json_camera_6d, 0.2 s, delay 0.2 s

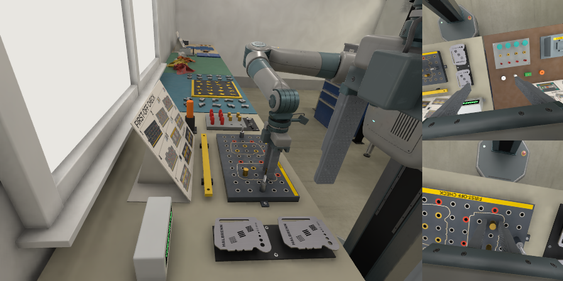R 201 108 783, -6 87 49, 8 49 -87, 34. L 155 79 229, -6 87 49, 7 49 -87, 128. Base. Camera 485, 6 -87 -49
{"right": {"position": [0.201, 0.108, 0.783], "rotation": [0.995, 0.012, 0.095, 0.077, 0.492, -0.867], "gripper": 0.034}, "left": {"position": [0.155, 0.079, 0.229], "rotation": [0.996, 0.014, 0.090, 0.071, 0.492, -0.868], "gripper": 0.128}, "base": [0.000, 0.000, 0.000]}

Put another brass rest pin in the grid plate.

{"right": {"position": [0.201, 0.101, 0.779], "rotation": [0.995, 0.011, 0.095, 0.077, 0.491, -0.868], "gripper": 0.035}, "left": {"position": [0.155, 0.079, 0.230], "rotation": [0.996, 0.014, 0.090, 0.071, 0.491, -0.868], "gripper": 0.128}, "base": [0.000, 0.000, 0.000]}
